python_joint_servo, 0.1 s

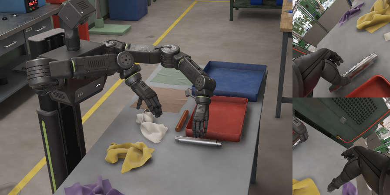R joints 127 39 -113 105 -97 68 -112, 552 -133 1067, 0 0 -100, 100 0 0, 81, tips 13 -10 103, 18 89 104, 3 90 105, -11 90 102, -24 88 86. L joints 89 27 -99 60 121 -55 -51, 633 96 884, 0 0 -100, -29 96 0, 45, tips 13 -11 105, 18 -68 105, 4 -69 105, -10 -69 102, -23 -71 92. Torso joints 654. Base. Camera 1356 -1224 1757, -54 73 -43, 82 58 -5
right.servo_j([2.209, 0.684, -1.966, 1.841, -1.692, 1.187, -1.960])
right.gripper.move(0.081)
right.move_thumb(0.013, -0.010, 0.103)
right.move_index(0.018, 0.089, 0.104)
right.move_middle(0.003, 0.090, 0.105)
right.move_ring(-0.011, 0.090, 0.102)
right.move_little(-0.024, 0.088, 0.086)
left.servo_j([1.551, 0.472, -1.720, 1.052, 2.120, -0.960, -0.884])
left.gripper.move(0.045)
left.move_thumb(0.013, -0.011, 0.105)
left.move_index(0.018, -0.068, 0.105)
left.move_middle(0.004, -0.069, 0.105)
left.move_ring(-0.010, -0.069, 0.102)
left.move_little(-0.023, -0.071, 0.092)
torso.move(0.654)
base.move(0.000, 0.000, 0.000)

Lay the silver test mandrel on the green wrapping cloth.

left.servo_j([1.513, 0.464, -1.715, 1.032, 2.112, -0.942, -0.908])
left.move_thumb(0.013, -0.010, 0.105)
left.move_index(0.018, -0.067, 0.105)
left.move_middle(0.003, -0.068, 0.105)
left.move_little(-0.023, -0.070, 0.092)
